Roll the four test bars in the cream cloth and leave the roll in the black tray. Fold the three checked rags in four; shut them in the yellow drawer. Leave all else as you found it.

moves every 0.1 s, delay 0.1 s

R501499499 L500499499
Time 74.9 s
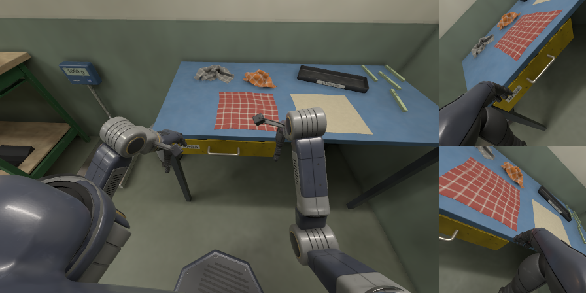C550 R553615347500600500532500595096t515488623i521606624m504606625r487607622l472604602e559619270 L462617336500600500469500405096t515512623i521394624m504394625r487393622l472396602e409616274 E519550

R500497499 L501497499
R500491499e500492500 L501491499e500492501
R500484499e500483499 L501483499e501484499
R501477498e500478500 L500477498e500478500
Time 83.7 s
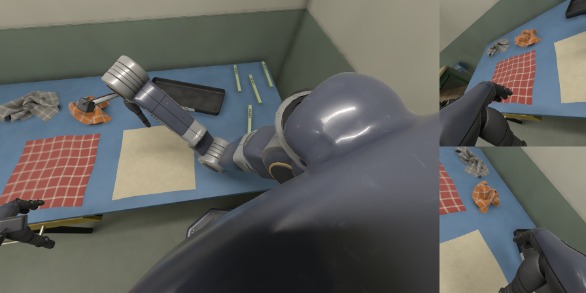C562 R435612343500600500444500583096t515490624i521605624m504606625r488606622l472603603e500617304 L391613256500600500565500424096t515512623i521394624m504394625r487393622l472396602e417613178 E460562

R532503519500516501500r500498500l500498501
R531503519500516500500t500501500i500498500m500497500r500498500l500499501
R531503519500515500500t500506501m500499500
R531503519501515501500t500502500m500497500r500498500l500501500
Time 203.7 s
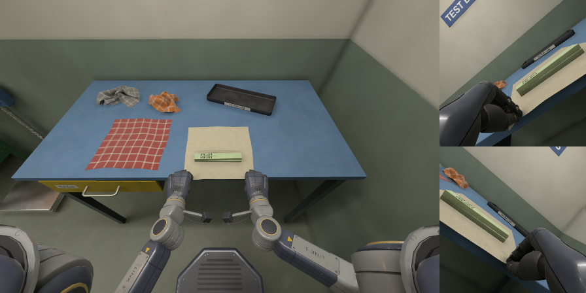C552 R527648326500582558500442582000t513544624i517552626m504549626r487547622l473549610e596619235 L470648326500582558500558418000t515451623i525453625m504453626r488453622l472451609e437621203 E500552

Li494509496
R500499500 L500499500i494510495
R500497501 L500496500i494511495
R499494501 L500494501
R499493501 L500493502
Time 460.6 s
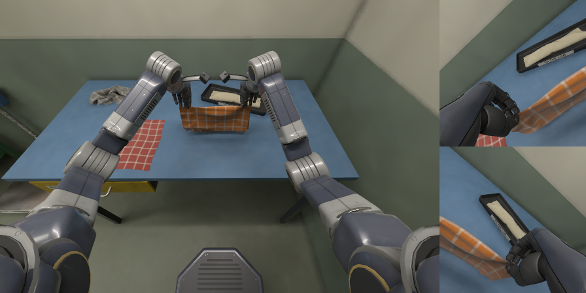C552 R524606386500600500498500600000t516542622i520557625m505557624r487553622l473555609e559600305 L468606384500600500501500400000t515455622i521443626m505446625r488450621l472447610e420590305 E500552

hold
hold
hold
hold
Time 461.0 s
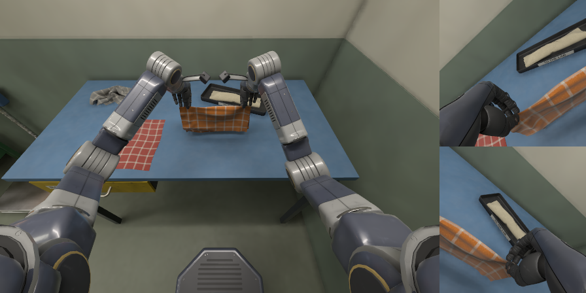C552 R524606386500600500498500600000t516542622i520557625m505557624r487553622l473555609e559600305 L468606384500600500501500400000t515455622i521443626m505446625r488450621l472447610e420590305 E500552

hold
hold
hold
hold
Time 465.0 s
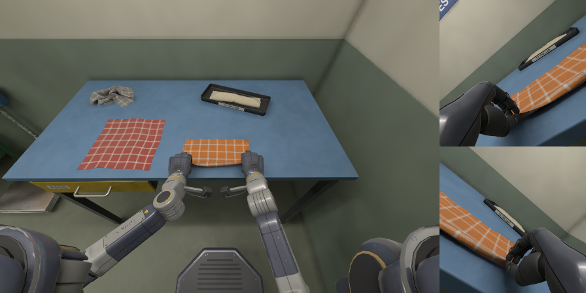C552 R525644342499585553498447585000t516542622i521556625m505557624r487553622l473555609e547628218 L469644340499585553502553415000t515455622i521443626m505446624r488450621l472447610e408622241 E500552

R501500499 L500499499501500500500
hold
hold
hold
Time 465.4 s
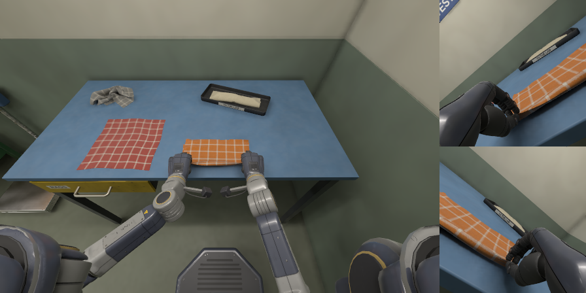C552 R526644341499585553498447585000t516542622i521556625m505557624r487553622l473555609e547628218 L468644340499585553502553415000t515455622i521443626m505446624r488450621l472447610e408622241 E500552

R500498500494500500500t501507497i500493497m500499500r500501500l499501500 L500498499494500500500t501492496i500509497m500501499r500498501l500499500
R500498500489500500500t500497500i500501499m499504501r500507500l499507500 L500497500489500500500t500503500i500501499m500495500r500491501l499492500
R500498500492500500500t499486502i500510500m499510501r500514500l499511500 L501498500492500500500t500516502i500491500m499488501r500487501l499488500
Rt499482503i500513501m500511501r500511500l500511500 Lt500520502i500488500m500487501r500483500l501488500
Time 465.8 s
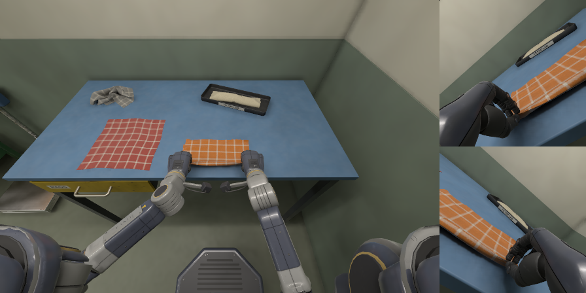C552 R525644341499589545498455589002t516541622i521557624m504559624r487557622l472559609e549630222 L468643340499590545502545410000t515457622i521443625m504443624r487445622l472443610e409623243 E500552

Rm500508501r500509500l500508500 Li500489501m500490501r500489499l501491500
Rr500505500l501506500 Li500495500r500493499l501492500
Rt500498500 Lr500498500
hold
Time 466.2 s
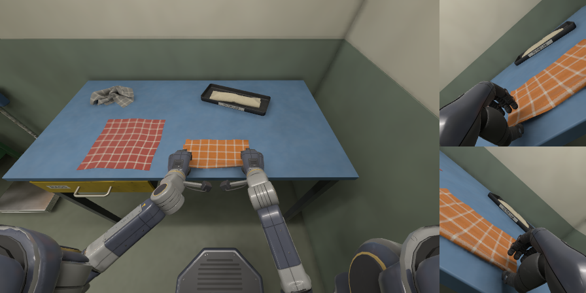C552 R525644341499590544499456590030t515525625i521569626m504569625r487569622l473570609e549631223 L468643340499590544502544410030t515475624i521431626m504431626r487431621l473430610e410623243 E500552

R501499499t500498500i500502500m500502500r500503500l500503500 L501498499t500503500i500497500m500497500r500497500l500496499
R501492498497500500500t500496500i500504500m500504500r500504500l499504500 L501492498497500500500t500504500i500496500r500496500
R500486497495500500500t500497500i500503500m500503500r500503500 L500486497495500500500m500497500l500497500
R499484498494500500500t500494500i500505500m500505500r500505500l500505500 L500484498494500500500t500505500i500495500m500495500r500495500l500495500
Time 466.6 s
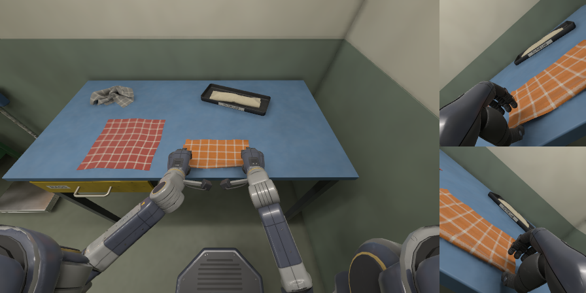C552 R526641341500591541499459591035t515522625i521572626m504572625r487573622l472574609e550631225 L469641340499591541502541409036t515478624i521428625m504428626r487427622l473426609e411623244 E500552

R499485500493500500500t500497500i500503500m500503500r500503500l500503500 L500484500493500500500m500496500r500497500
R498484506492500500500t500496500i500504500m500504500r500504500l500504500 L498484506492500500500t500504500i500496500m500496500r500496500l500496500
R497483512491500500500 L496485512491501500500t500503500i500497500m500497500r500497500l500497500e517506524
R496484520491501500500t500497500i500503500m500503500r500503500l500503500 L494486519491501500500e497494542
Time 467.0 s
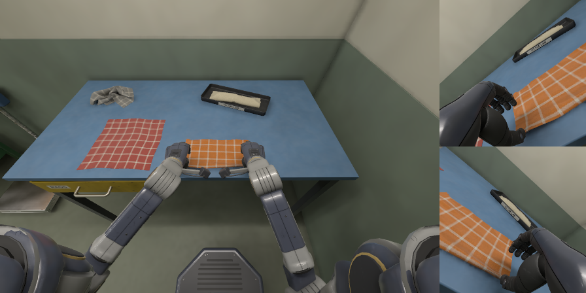C552 R525635342500595531499469595044t515518625i521576626m504576625r487577622l472579610e555633238 L468635341500595530502530405045t515483624i521423625m504423626r487423622l472420609e418627248 E500552

R494485527491501500500t500497500l500503500 L491485527492500501500t500502500i500498500m500498500r500498500l500498500e485483553
R493488530491501500500i500502500m500502500r500502500 L491486531492500500500
R494491530491501500500 L492489532492501499500
R494494529492500500500 L493494530493501500500t500501500
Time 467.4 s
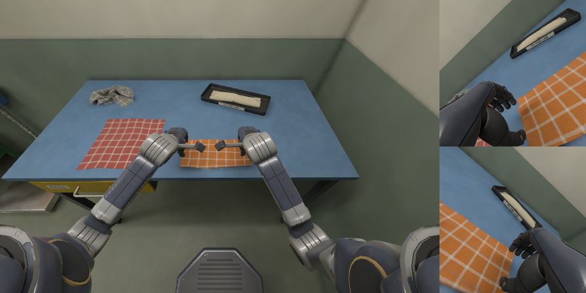C552 R522629353500599517500483599049t515515625i521579626m504579626r487579622l472582610e562629266 L464629352500599516500516401049t515485624i521421625m504421626r487421622l472418609e414621267 E500552

R494497527494500500500 L493497528494501500500
R494500527495501501500e500482531 L493499528495500500500
R494502528495501501500 L492501530495500500500
R494504529495501500500 L492505531495501500500
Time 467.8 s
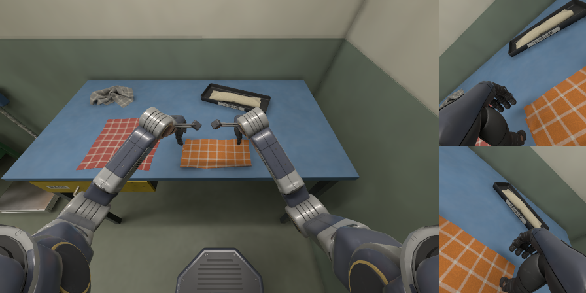C552 R519629366500600506501494600050t515515625i521579626m504580626r487580622l472582610e562621283 L461628365500600506499506400050t515486624i521421625m504421626r487420622l472418609e412612281 E500552

R494505527495501500500 L493506529495501500500e501482521
R496503516 L496503517497500500500
L498500505
R501499498500500500500 L500499498
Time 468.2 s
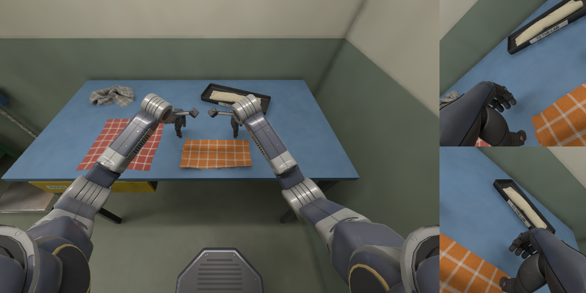C552 R517631375500600500502500600050t515515625i521579626m504580626r487580622l472582610e560614292 L459631375500600499498499400050t515486624i521421625m504421626r487420622l472418609e413605289 E500552

hold
hold
hold
hold
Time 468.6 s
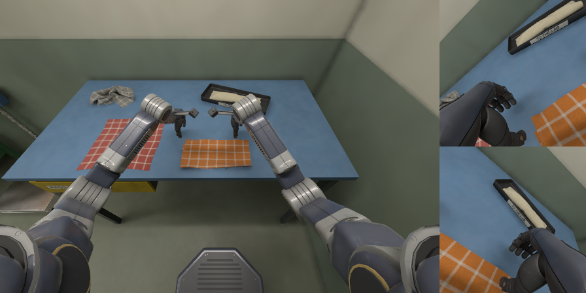C552 R517631375500600500502500600050t515515625i521579626m504580626r487580622l472582610e560614293 L458631375500600500498500400050t515486624i521421625m504421626r487420622l472418609e413606289 E500552

L501500499
R500500499 L501501499
hold
hold
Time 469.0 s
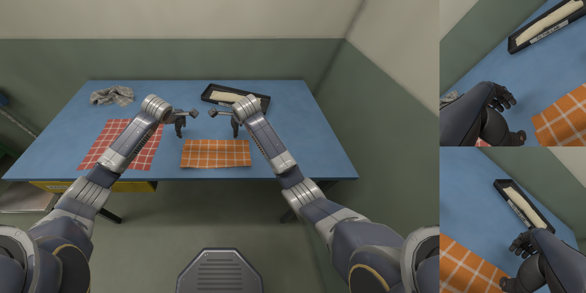C552 R517631375500600500502500600050t515515625i521579626m504580626r487580622l472582610e560614293 L458631375500600500498500400050t515486624i521421625m504421626r487420622l472418609e413606289 E500552

hold
B500502500
R501499499 B500508500
B500518500
B500528500
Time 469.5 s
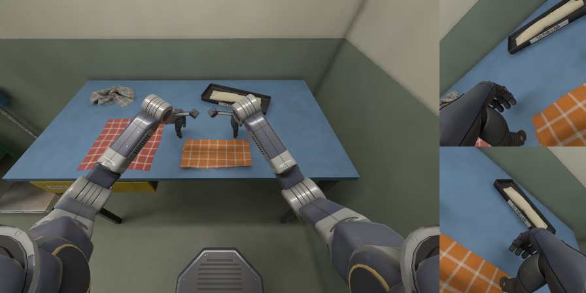C552 R516631375500600500502500600050t515515625i521579626m504580626r487580622l472582610e559614293 L458631375500600500498500400050t515486624i521421625m504421626r487420622l472418609e412606289 E500552

B500536501
B499543501
B499550501
B500556501
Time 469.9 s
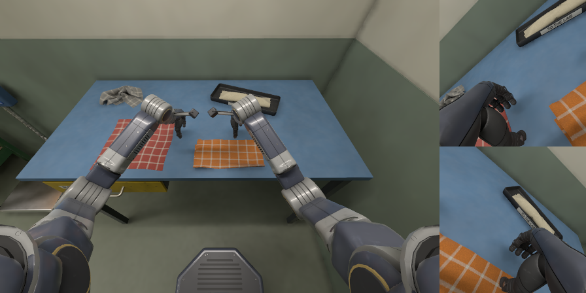C552 R516631375500600500502500600050t515515625i521579626m504580626r487580622l472582610e559614293 L458631375500600500499500400050t515486624i521421625m504421626r487420622l472418609e412606289 E500552

B500559501
B500562501
B500564501
B500565501
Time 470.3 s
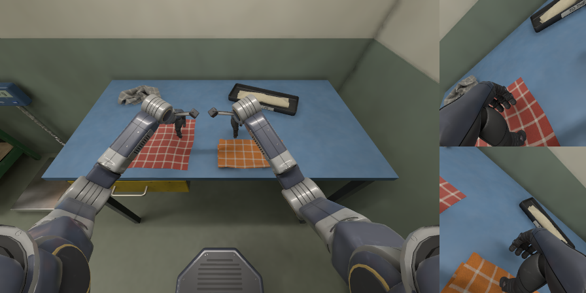C552 R517631375500600500502500600050t515515625i521579626m504580626r487580622l472582610e559614293 L458631375500600500498500400050t515486624i521421625m504421626r487420622l472418609e413606289 E500552

B499563502
B499560502
B500556501
B500552500
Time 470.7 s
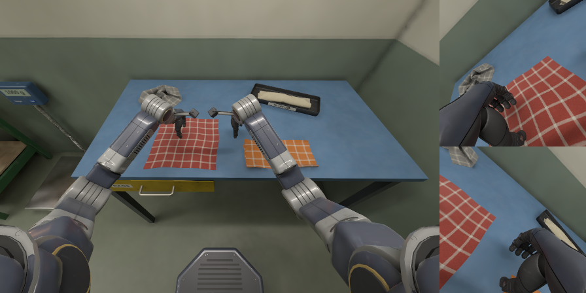C552 R517631375500600500502500600050t515515625i521579626m504580626r487580622l472582610e560614293 L459631375500600500498500400050t515486624i521421625m504421626r487420622l472418609e414606289 E500552

B500545501
B500538501
B500530501
B500521500
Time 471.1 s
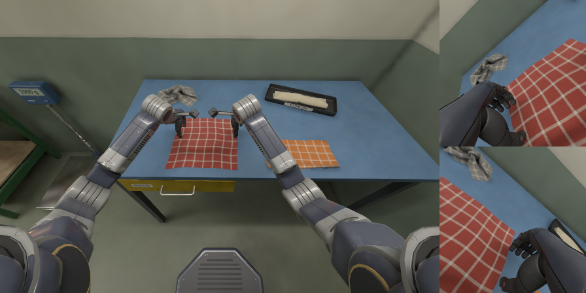C552 R517631375501600500502500600050t515515625i521579626m504580626r487580622l472582610e561614293 L459631375500600500498500400050t515486624i521421625m504421626r487420622l472418609e414606289 E500552

B500512500
hold
hold
hold
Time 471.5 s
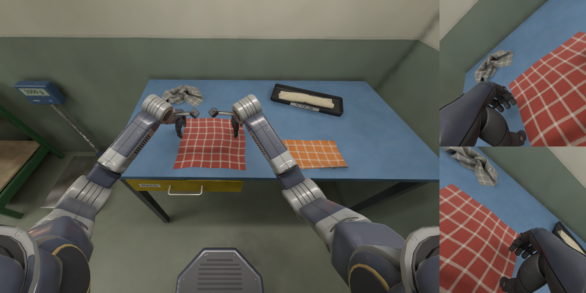C552 R517631375500600500502500600050t515515625i521579626m504580626r487580622l472582610e561614293 L459631375500600500498500400050t515486624i521421625m504421626r487420622l472418609e414606289 E500552

hold
hold
hold
hold
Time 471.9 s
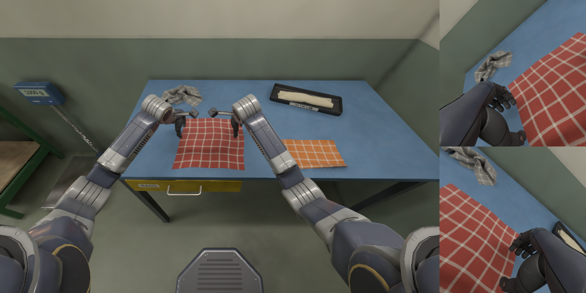C552 R517631375500600500502500600050t515515625i521579626m504580626r487580622l472582610e559614293 L458631375500600500498500400050t515486624i521421625m504421626r487420622l472418609e413606289 E500552

hold
R503507498i500499500m500499500r500499500l500499500 L504507499t500499500i500501500m500501500l500501500
R505515498501501500500t500502500l500498500 L506515500501501500500r500501500
R506519498502501500500t500501500 L507519501502501500500t500494500i500503500m500502500l500501500
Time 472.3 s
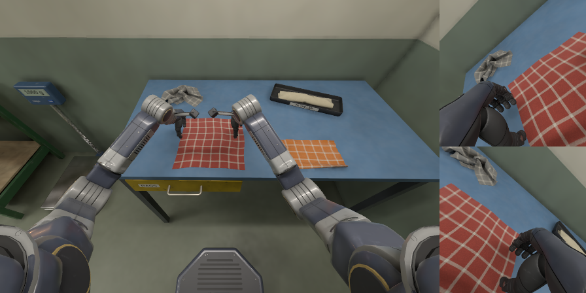C552 R517632375500600500502500600050t515515625i521579626m504579626r487580622l472582610e560615292 L459633375500600500498500400050t515486624i521421625m504421626r487420622l472418609e413606289 E500552

R506519498r500499500 L507518501t500499500i500501500m500501500r500502500l500501500
R505518498502500500500t500501500i500499500m500499500r500499500 L507518500501501500500r500501500l500501500
R505517498 L506517500502501500500
R503512498501501500500 L504513499
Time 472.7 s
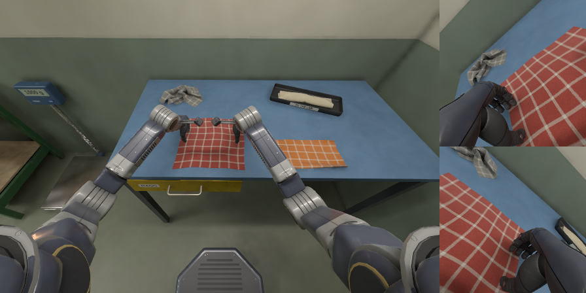C552 R519641375500600502503498600048t515516625i521578626m504578626r487579622l472580610e561619287 L462641376500600502497502400046t515483624i521423625m504422626r487422622l472420609e416610287 E500552

R501507499 L501507499
R500505499 L500504499
R500505499 L500504499
R501504499 L500504499
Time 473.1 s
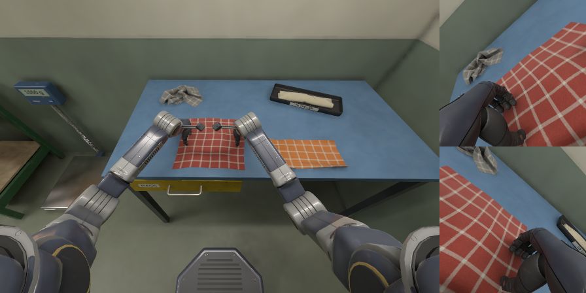C552 R520645375500600503504497600047t515516625i521578626m504578626r487578622l472580610e561620285 L463645376500600503497503400047t515484624i521423625m504422626r487422622l472420609e417612285 E500552

R501504499 L500504499
L500503499
Ri500499500r500497500l500497500 Lt500497500i500502500m500503500r500502500l500503500
R500503500t500505499i500497499m500498499r500493500l500493500 L500503500t500496500i500503500m500502500r500506500l500507500
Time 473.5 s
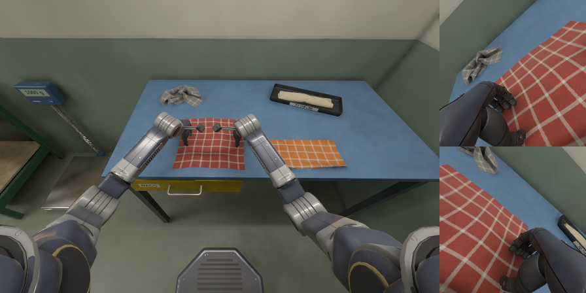C552 R520647375500600503504497600046t515517625i521578626m504578626r487578622l472580610e561621285 L463646377500600503497503400047t515484624i521423625m504422626r487422622l472420609e417612286 E500552

Rt500503500i500496500m500496500r500497500l500499500 Lt500497501i500503500m500504500r500503500l500503500
Ri500498500m500499500r500496500l500497500 Lt500497500m500501500r500506500l500505500
R501503500501500500500t501508499i500496500m500498500l500497500 L500504500501500500500t501492499i500504499m500503499l500504500
Rt500504500i500496500m500495500 Lt500495500i500504500m500504500r500502500l500502500
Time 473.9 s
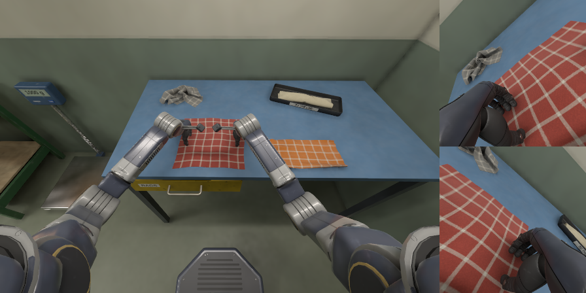C552 R520647375500600503504497600041t515518624i521574625m504575625r487573622l473576610e561621285 L463646377500600503497503400042t515483625i521426625m504426626r487427622l472425609e417612286 E500552

R501503499501500500500t500502500i500499500m500499500r500497500l500496500 L500504499t500496500i500505500m500505500r500502500l500502500
Rt500506499i500496499m500498499r500496500l500496500 L500503499501500500500t500496500m500504500
R500503499501500500500t500503500i500495500m500495500r500496500l500496500 Li500504500m500505500r500504500l500503500
Ri500496500m500496500 L500504499502500500500t501496500
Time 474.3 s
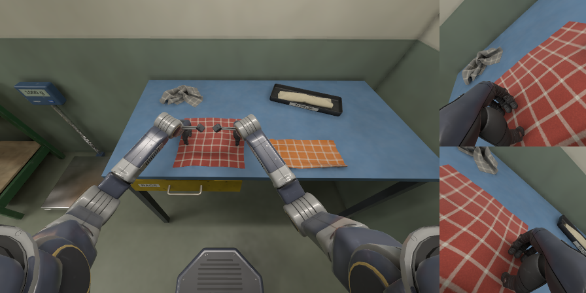C552 R520647375500600504504496600034t515523624i521571625m504573625r487569622l473571610e561621285 L463646377501600504496504400033t514479624i521431625m504431625r487431622l472429609e417612286 E500552

R501502499501500500500t500502501i500497501m500496501r500497500l500497500 Lt501496500i500504500m500504500r500504500l500504500
R501503499502500500500i500497500m500495500
Rt500503500i500495500m500495500r500496500l500496500 L500504500501500500500t501496500i500505500m500504500r500504500l500505500
R500503500501500500500t500504500m500495500 L500504499502500500500t500496500
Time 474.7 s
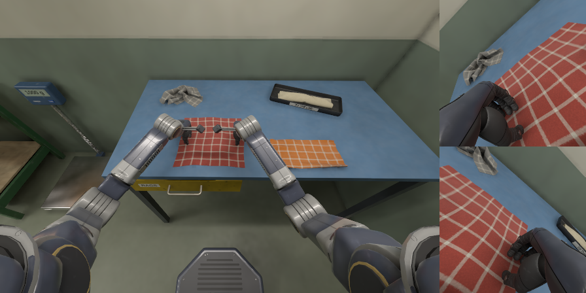C552 R520646375500600506503494600026t515526624i521566626m504567625r487565622l473567610e561622284 L463646377501600505496505400026t515476624i521435625m504435625r487435622l472433609e417613285 E500552

Rt500504500i500495500m500495500r500495500l500496500 Lt500492500i500504500m500504500r500504500l501504500
R500503499501500500500t500504500m500496500 Lt501498500i500501500m500501500r500506500l501506500
R500503499502500499500t500504500i500495500m500495500r500496500l500496500 L499504500502500500500t501493499i500504499m500503499r500507500l500506500e498500498
Rt500504500i500497500 Lt502489497i499508498m500505499r500506500l500505500
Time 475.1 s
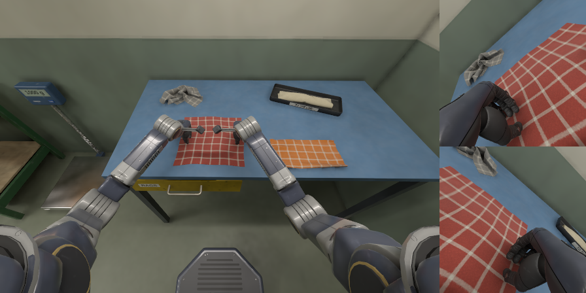C552 R520646375500600507503493600016t515530624i521560625m504560625r487560622l473563610e561622283 L463646377501600507496507400016t514470624i521439625m504439625r487440622l473438609e417614284 E500552

Rt500504500 Lt502485496i499509497m500505498l500503500
Rt500503501 Lt501489497i500507498m500504499r500502500l500502500
R501503499r500499500l500499500 Lt500493498i500504499m500503499r500502500l500502500
Rt501503499i500496499m500497499r500492500l500492500 Li500504499m500503500r500502500l500502500
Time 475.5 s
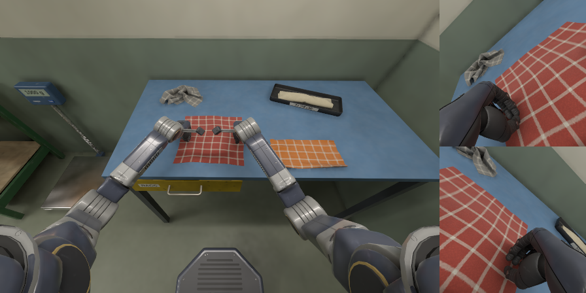C552 R520647375501600509503491600008t515535624i521557625m504557625r487558622l473560610e561622282 L463647377501600508496509400000t516458621i521447623m504444624r487446622l472444609e416614283 E500552

Rt501509497i499492498m500495499r500492500l500491500 Lt501494498i500504499m500503500r500502500l500503500
Rt501513495i499491497m500494498r500493499 Lt501494498i500505499m500503500r500502500
Rt501512496i499493498 Li499505499r500502500l500502500
Rt500496502i501500501m500499501r500497500l500497499 Lt501493498i499506499m500502500r500502500l500502500
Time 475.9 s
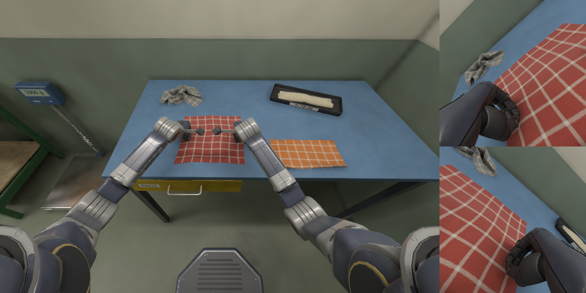C552 R520647375501600508503492600000t515542622i520552624m504552624r487550622l473552610e561622282 L463647377501600509496509400000t516458621i521448624m504447624r487448622l472447609e416614283 E500552

Rt500498502i501498501m500498501 Li499506498m500502500r500502500
Rt500499502i500497500m500497501 Lt501492498i500507498r500502500l500502500
Rt500501501i500495499m500496500 Lt501491497m500503499r500502500
Rt500502501i500495499 Li500507497l501502500
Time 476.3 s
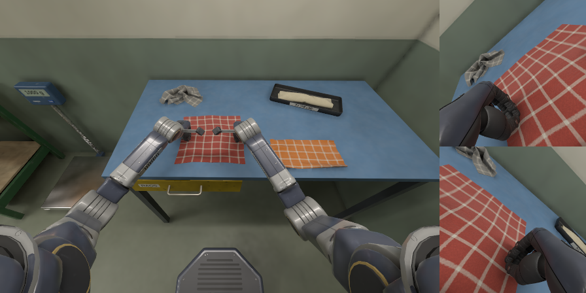C552 R520647375501600509503491600000t515541624i521552626m504550625r487548622l473549609e561622282 L463647377501600509496509400000t515458622i520449624m504449624r487451622l472449609e416614283 E500552

Rt500503501m500497500 Lt501490496i499508497r500502500
Rt500505500
Ll500501500
Rt501507497i499493498m501496498 Lm500502500
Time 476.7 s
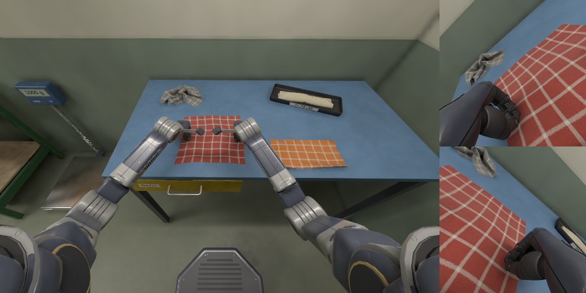C552 R520647375501600509503491600000t515542625i522552626m504548626r487547622l473549609e561622282 L463647377501600509496509400000t515457622i521449625m504450623r487453622l473451609e416614283 E500552

Rt501514494i498490496m501495497 L500502499
Rt502519492i498487495m501494497
Lm500502499
hold
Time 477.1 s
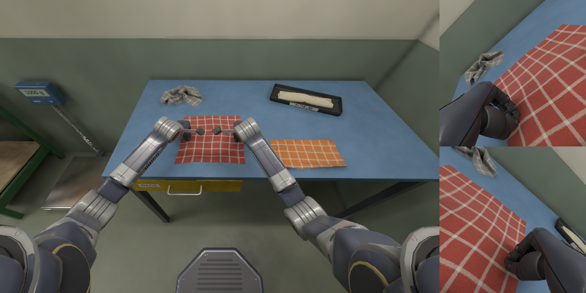C552 R520647375501600509503491600000t514543624i522549625m504546625r487547622l473549609e561622282 L463647377501600509496509400000t515458622i520449625m504451624r487453622l472451609e416614283 E500552

hold
Li500508497
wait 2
Li499508497
R500502499t502517493 L501501499
R500497499499500501500t502512495i498494497m500499498r500502500l500503501 L501497499499500501500t501494498i499504498m500499500r500497500l500497500
R500493500498500501500t501504498i499498499m500503499r500504500l500504500 L501492500498500501500t501502501i500497500m500494501r500494499l500494500
R500492502498500500500t500490500i499509500m500511500r500509500l499513501 L500492502498500500500t500509502i500491500m500489501r500489500l499484501
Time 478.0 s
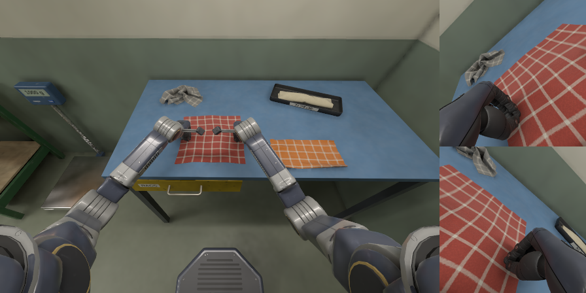C552 R520646375500600508503492600000t515544624i523550625m504547625r487548622l473550609e561622282 L463647376500600508496508400000t515458622i521449625m504451624r487453622l473451609e416613283 E500552

R500495503t500497500i500504500m500506500r500505500l500505500 L500496503498500500500t500507502i500493500m500492501r500490500l500493500
R500498503499500500500t500491501i500510500m500510501r500510500l500506500 L500498503498500500500t500511502i500490501m500490501r500488500l500489500
R501499503498500500500t500497500i499504500m500504500r500505500 L500498503t500505501i500495501m500495501r500494500l501495499
R501499504t500489500i499511500m500511500r500511500l500507500 L500499503499500500500t500509500i500492500m500492500r500491500l501493500
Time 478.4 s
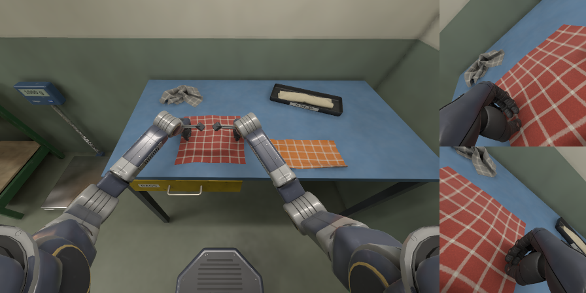C552 R520644376500600505503495600003t515538624i522556626m504556625r487556622l472558609e561620285 L463645378500600505496505400011t515466624i521440625m504440625r487440621l472439610e416611286 E500552

R500498504499500500500t500498500i499502500m500503500r500502500l500504500 L501498503498500500500t500502500i500498500m500498500r500497500l500497500
R500498503498500500500t500491500i500509500m500509500r500509500l500508500 L501498503t500508500i500492500m500492500r500492500l500491500
R500499503t500497500i500503500m500502500r500503500l500505500 L500499503499500500500t500503500i500497500m500497500r500497500l500496500
R500499503499500501500t500489500i500511500m500510500r500510500l500510500 L500499503498500500500t500509500i500491500m500491500r500491500l500491500
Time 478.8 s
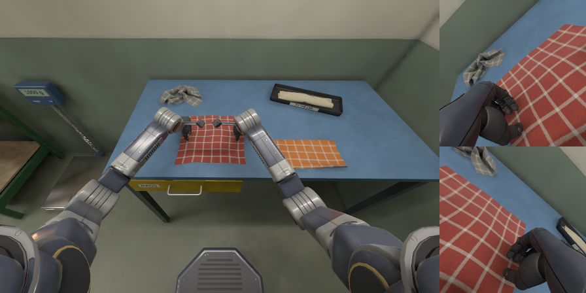C552 R520644378500600502503498600019t515530625i521563626m504564625r487564622l473565609e560618288 L463644379500600503496503400025t515473624i521433626m504433626r487432621l473431610e417609288 E500552

R501498504498500501500t501498500i500502500m500502500r500502500l500503500 L500498503t500502500i500498500m500498500r500498500l500498500
R501498504t501491500i500509500m500509500r500509500l500509500 L500498503499500500500t500509500i500491500m500492500r500492500l500492500
R500499503499500500500t500491500i500508500m500509500r500509500l500509500 L500499503498500500500r500494500
Rr500508500
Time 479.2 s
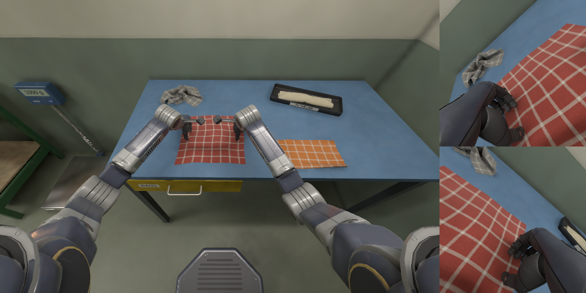C552 R520644380500600500503500600034t515523625i521571626m504571625r487572622l473573610e560617290 L463644381500600500496500400039t515480625i521426626m504426626r487426622l473423610e418608291 E500552

hold
L501499499
hold
hold
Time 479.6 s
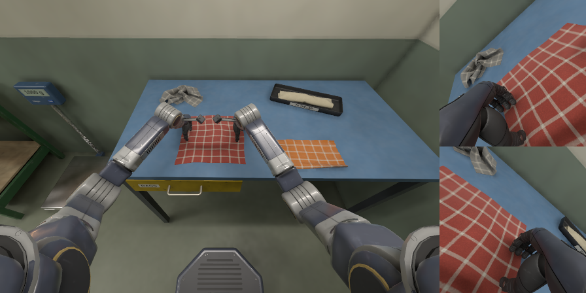C552 R520644381500600499503501600050t515514625i521579626m504580625r487580622l473581610e560616291 L463644382500600499496499400050t515485624i521421626m504421626r487420622l473419610e418607292 E500552

L500499499
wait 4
L500499499
hold
hold
R500501499 L500501498
R500503499 L500503498
R500505499 L500505499
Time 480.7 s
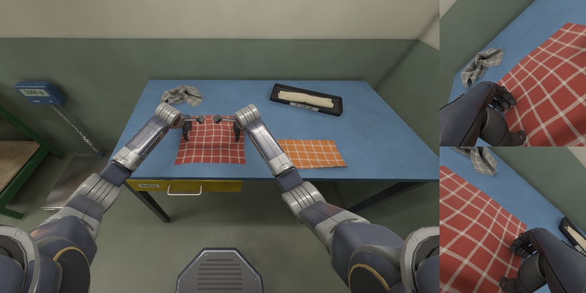C552 R520644381500600500503501600050t515514625i521579626m504580625r487580622l473581610e560616291 L463644381500600499496499400050t515485624i521421626m504421626r487420622l473419610e418607291 E500552

R501505499 L500505499
R501505499 L501505499
R501504499 L501505499
R500502499
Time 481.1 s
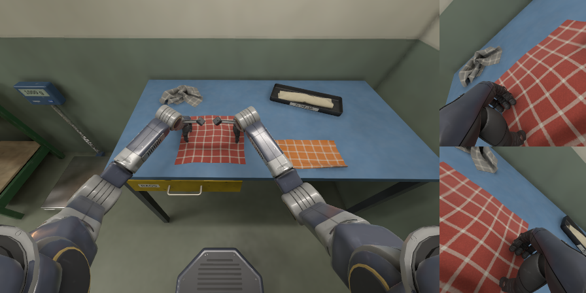C552 R520647381500600500503500600050t515514625i521579626m504579625r487580622l473581610e560617290 L463646382500600499496499400049t515485624i521421626m504422625r487420622l473419610e418608291 E500552

Lm500499500
hold
Ri500501499
Lm500499500
hold
Lm501498500
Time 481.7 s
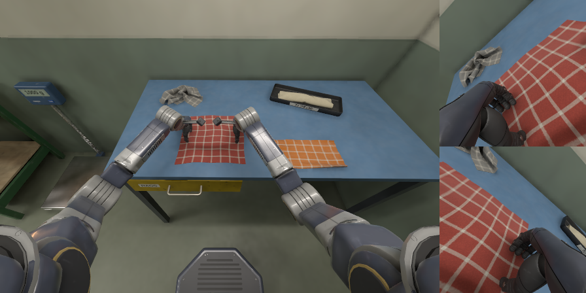C552 R520647381500600500503500600050t515514625i521579625m504579625r487580622l473581610e559617290 L463647382500600500496500400050t515486624i521421626m504421625r487420622l473419610e418608291 E500552

R500502498501500500500t501500499 L500502498501500500500
L500502498502500500500
R500502498501500500500i500500501
Rt501500500 Lm499501500
